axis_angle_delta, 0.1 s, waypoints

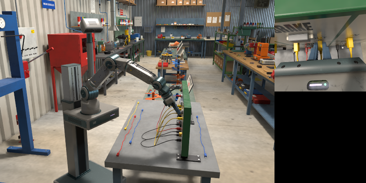R 780 96 234, 51 27 -81, 47 -88 0, 12. Base. Camera 1417 -1189 773, -58 77 -28, 80 60 0

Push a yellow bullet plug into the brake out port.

position: 0.8 0.6 0.0; rotation: 0.42 -0.91 0.02 0.8; gripper: 0.0
base: 0.0 0.0 0.0
